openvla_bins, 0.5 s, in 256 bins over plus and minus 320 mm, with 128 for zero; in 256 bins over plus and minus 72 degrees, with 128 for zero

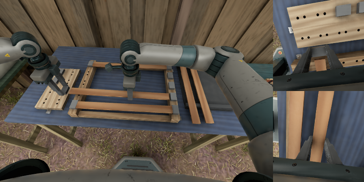R -31 17 633, -3 59 81, 5 -81 59, 37. L -385 -9 631, 0 59 81, 6 -81 59, 44. Base. Head 3 54. Camera 576, 0 -59 -81

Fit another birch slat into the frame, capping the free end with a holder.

134 128 128 128 128 128 55 134 129 128 128 128 128 68 128 128 128 128 128
